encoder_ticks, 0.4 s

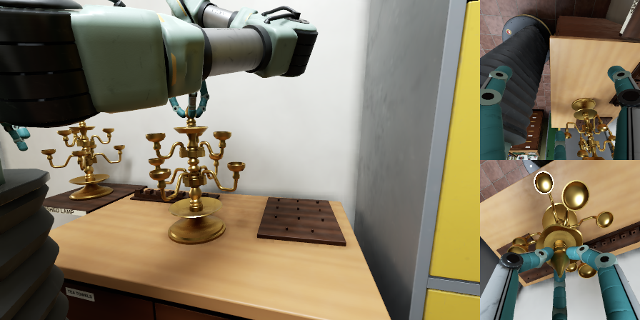R joints 113 65 -80 110 -132 152 161, 389 -360 1218, 0 1 -100, 99 11 0, 22, tips 0 -19 146, 17 9 146, -17 9 146. L joints 89 30 -64 106 -117 125 40, 429 72 1153, -14 -28 -95, 99 4 -15, 142, tips 0 82 147, 71 -41 147, -71 -41 147. Torso joints 430. Base. Camera -209 -340 1198, 96 -23 -18, -24 -97 -2
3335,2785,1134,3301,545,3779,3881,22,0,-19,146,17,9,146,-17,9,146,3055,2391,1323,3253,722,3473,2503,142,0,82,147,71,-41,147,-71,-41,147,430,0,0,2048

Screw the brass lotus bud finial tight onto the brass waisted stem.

3350,2784,1115,3298,562,3763,3788,29,0,-23,146,20,11,146,-20,11,146,3055,2391,1323,3253,722,3473,2503,142,0,82,147,71,-41,147,-71,-41,147,430,0,0,2048
